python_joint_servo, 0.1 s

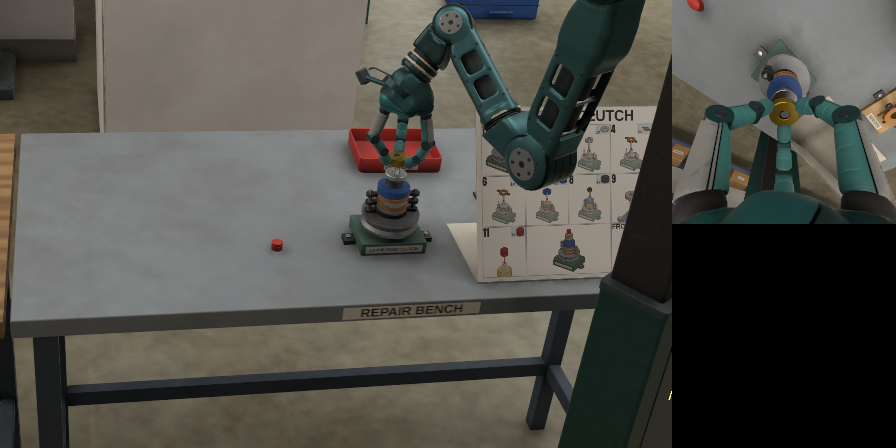R joints 8 4 124 42 -111 125, 390 24 176, 0 0 -100, -37 -93 0, 29, tips 0 -23 152, 21 12 151, -18 11 152. Torso joints 825. Base. Camera -626 1405 1087, 54 -66 -53, -73 -68 9
arm.servo_j([0.144, 0.070, 2.170, 0.731, -1.933, 2.185])
arm.gripper.move(0.029)
arm.move_thumb(0.000, -0.023, 0.152)
arm.move_index(0.021, 0.012, 0.151)
arm.move_middle(-0.018, 0.011, 0.152)
torso.move(0.825)
base.move(0.000, 0.000, 0.000)

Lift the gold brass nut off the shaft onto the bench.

arm.servo_j([0.134, 0.059, 2.206, 0.693, -1.898, 2.268])
arm.gripper.move(0.014)
arm.move_thumb(0.000, -0.002, 0.142)
arm.move_index(-0.006, -0.002, 0.135)
arm.move_middle(0.008, -0.004, 0.136)
